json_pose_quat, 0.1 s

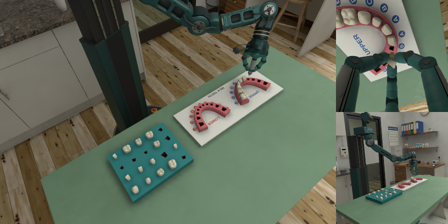R 551 208 95, 0 0 -100, -23 97 0, 12, tips 0 -14 152, 12 7 152, -12 7 152. Base. Camera 702 -605 776, -39 48 -78, 83 56 -7
{"arm": {"position": [0.551, 0.208, 0.095], "rotation": [0.000, 0.114, -0.993, -0.001], "gripper": 0.012, "thumb": [0.000, -0.014, 0.152], "index": [0.012, 0.007, 0.152], "middle": [-0.012, 0.007, 0.152]}, "base": [0.000, 0.000, 0.000]}

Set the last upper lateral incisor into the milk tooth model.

{"arm": {"position": [0.551, 0.208, 0.080], "rotation": [0.000, 0.109, -0.994, -0.001], "gripper": 0.000, "thumb": [0.000, -0.009, 0.149], "index": [0.007, 0.001, 0.148], "middle": [-0.006, 0.002, 0.149]}}
